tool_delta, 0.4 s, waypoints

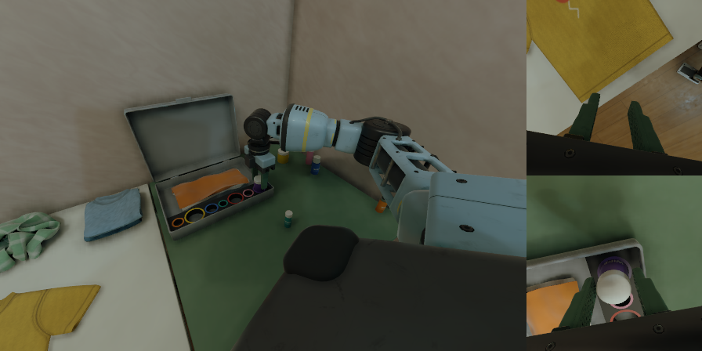R -13 421 524, 0 100 1, 56 1 -83, 47. L -409 314 -150, -16 98 13, 94 19 -29, 37. Base. Head -53 37. Camera 1260, 0 60 80, 100 0 0

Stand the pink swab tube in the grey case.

R525496438502505497500 L500500500 B500500500 E500500
